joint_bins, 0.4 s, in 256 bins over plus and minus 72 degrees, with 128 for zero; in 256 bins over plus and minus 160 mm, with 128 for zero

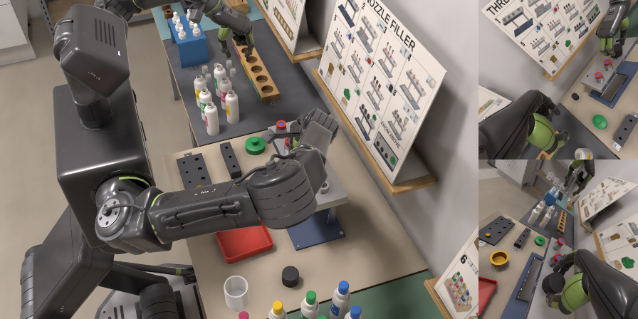R joints 122 27 -128 101 -40 33 142, 452 -20 219, 0 0 -100, 17 98 0, 41, tips 16 17 124, 24 73 126, 6 74 126, -10 43 56, -22 42 51. L joints 92 82 -64 125 92 -80 25, 392 304 317, 0 0 -100, -94 34 0, 21, tips 15 -22 124, 15 -72 126, 7 -43 74, -10 -41 66, -21 -39 59. Torso joints 384. Base. Camera 126 -814 1151, 15 66 -74, 96 -27 -5

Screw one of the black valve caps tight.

102 118 156 90 137 191 58 123 127 129 128 128 129 128 128 130 128 128 127 133 128 127 132 128 128 128 128 128 128 128 55 128 128 128 128 128 128 128 128 128 128 128 128 128 128 128 128 128 128 128
